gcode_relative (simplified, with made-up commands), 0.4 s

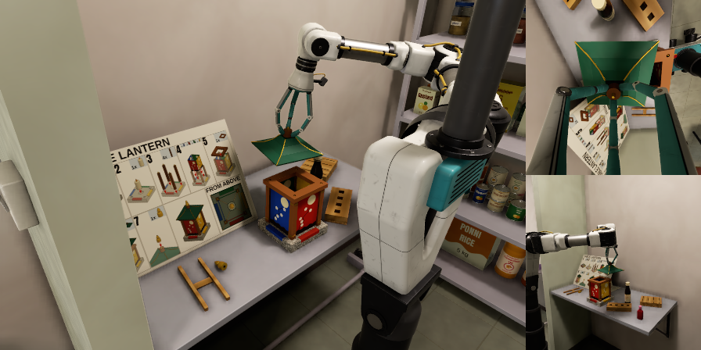R 565 -280 325, 15 14 -98, -71 71 0, 22, tips 0 -16 199, 16 9 199, -15 9 199. Base. Camera -193 528 808, 63 -59 -50, -68 -74 1

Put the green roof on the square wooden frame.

G91 G1 X-61.4 Y32.6 Z-27.0 A0.1 B0.0 C8.1 S7.2
